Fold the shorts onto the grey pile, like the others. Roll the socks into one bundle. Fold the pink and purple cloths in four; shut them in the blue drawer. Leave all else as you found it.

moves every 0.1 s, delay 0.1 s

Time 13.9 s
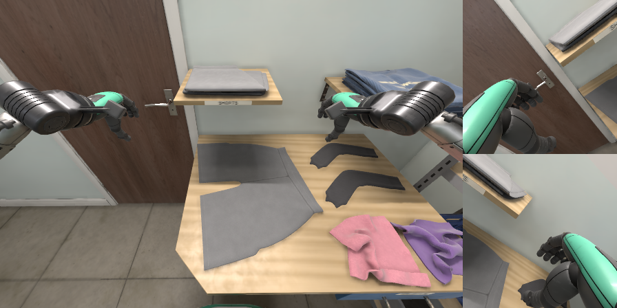C543 R565569351500593537499463593062t515508625i521585626m504585625r488586622l472588609e621564252 L430569350500593537501537407062t515492625i521415626m504415625r488414622l473412609e382567248 E500542

R500522500e500524502 L499523500e500524501
R500523500e500524502 L500522500e500524501
R500521500e500524502 L500520500e500523502
R500520500e500523503 L500520500e500523503
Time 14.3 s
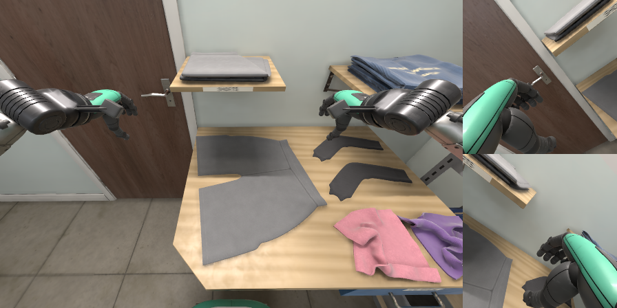C544 R565569350500593537499463593062t515508625i521585626m504585625r488586622l472588609e621564251 L430569348500593537501537407062t515492625i521415626m504415625r488414622l473412609e382567246 E500542

R500521500e501523503 L500522500e499524502
R500523500499500500500e501524503 L500523500e499525502
R500524500e501525502 L500524500e500525502
R500523500e501524502 L500523500499500500500e500524502
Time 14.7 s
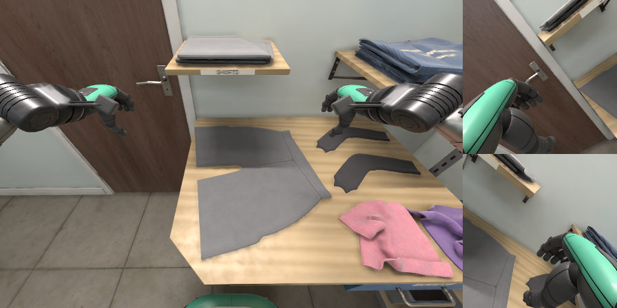C546 R565568346500593537499463593062t515508625i521585626m504585625r488586622l472588609e621565249 L430568345500593537501537407062t515492625i521415626m504415625r488414622l473412609e382568243 E500542

R500522500e501523502 L500522500e499523502
R500523500e501523502 L500522500e499523502
R500522500e501524502 L500522500e499524501
R500521500e501523502 L500522500e499524502
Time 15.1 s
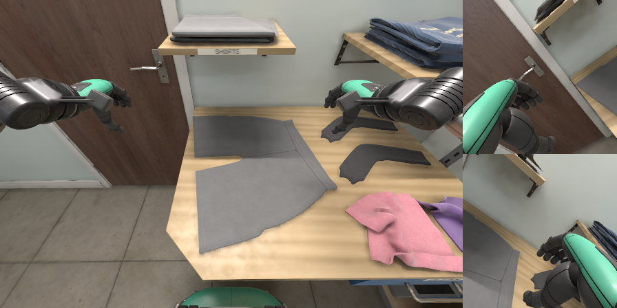C548 R565567343500593537499463593062t515508625i521585626m504585625r488586622l472588609e622564246 L430567342500593537501537407062t515492625i521415626m504415625r488414622l473412609e381567241 E500542

R500522500e501523502 L500522500e499524502
R500524501e502524502 L499524500e499525501
R500524500e501524502 L499524500e500526502
R500521500e502524503 L500521500e500526503
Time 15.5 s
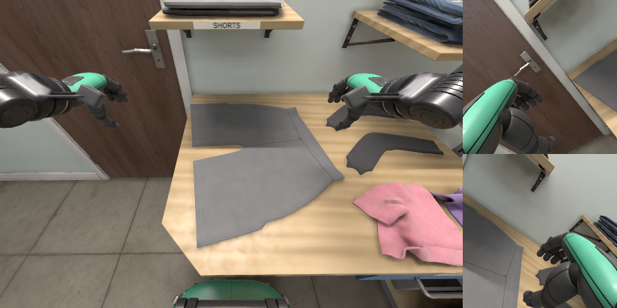C550 R565566340500593537499463593062t515508625i521585626m504585625r488586622l472588609e622562243 L430566338500593537501537407062t515492625i521415626m504415625r488414622l473412609e381566238 E500542

R500522500e501524502 L501522500e500526503
R500521500e501523503 L500521500e500525503
R500522500e501524502 L500521500e500526503
R500520500e501524503 L500520500e500526504
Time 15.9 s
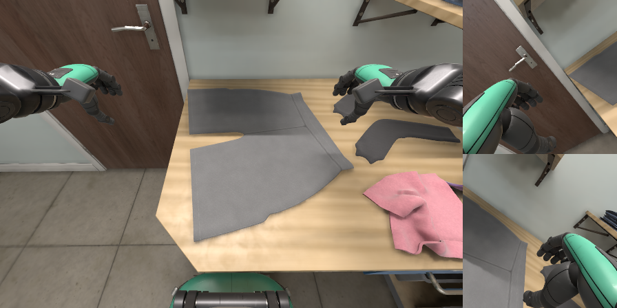C553 R565564334500593537499463593062t515508625i521585626m504585625r488586622l472588609e623562239 L430564333500593537501537407062t515492625i521415626m504415625r488414622l473412609e381567234 E500542

R500521500e501526503 L500522500e501528503
R500520500e501526504 L500520500e501528504
R500521499e500527504 L500520500e501528504
R500520499e500528504 L499519500e501528505
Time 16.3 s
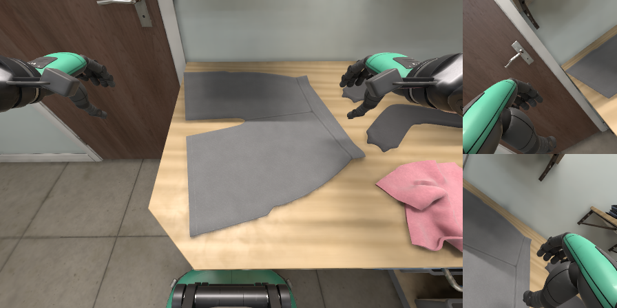C555 R565562330500593537499463593062t515508625i521585626m504585625r488586622l472588609e623560236 L430561329500593537501537407062t515492625i521415626m504415625r488414622l473412609e382565230 E500542

R500521501e500527506 L500518499e501528506
R500522502499500500500e501525508 L500514499e500527508
R500519503498500500500e501518506 L500509499501500500500e501522508
R501512502e501510503 Le504517506
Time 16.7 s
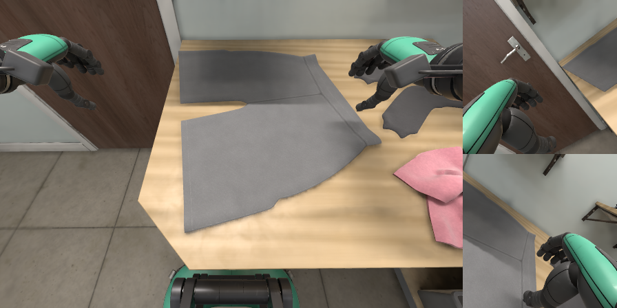C559 R565558324500593536499464593062t515508625i521585626m504585625r488586622l472588609e623559232 L430555322500593537501537407062t515492625i521415626m504415625r488414622l473412609e382565227 E500542

L500499500e505511504
R500501499
hold
hold
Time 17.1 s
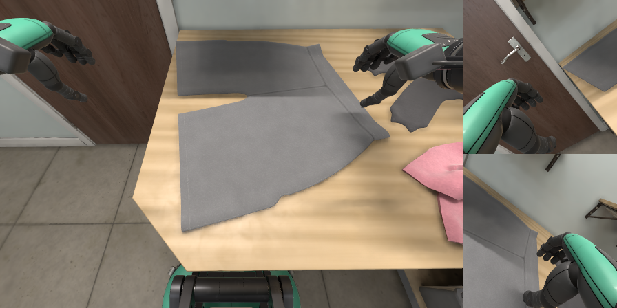C559 R565557324500594535499465594062t515508625i521585626m504585625r488586622l472588609e623558232 L430553321500593538501538407062t515492625i521415626m504415625r488414622l473412609e383566228 E500542

L500502500
hold
B505500500
R500501500 B513499500
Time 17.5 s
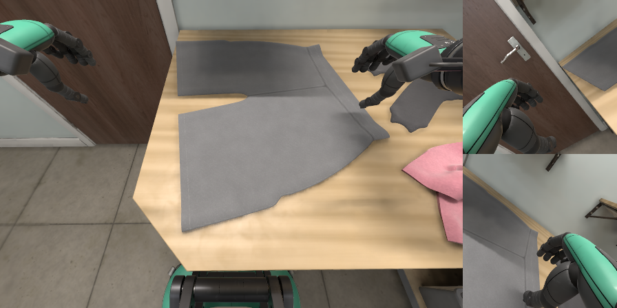C559 R565558324500594535499465594062t515508625i521585626m504585625r488586622l472588609e623558232 L430554321500593538501538407062t515492625i521415626m504415625r488414622l473412609e383566228 E500542

B523498500
B527497500
B526497500
B519498500
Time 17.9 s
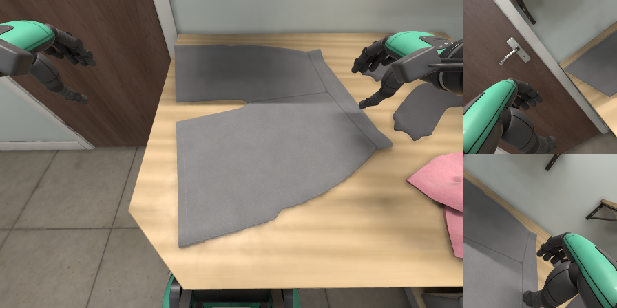C559 R565558324500594535499465594062t515508625i521585626m504585625r488586622l472588609e623558232 L430554321500593538501538407062t515492625i521415626m504415625r488414622l473412609e383566228 E500542

hold
hold
hold
hold
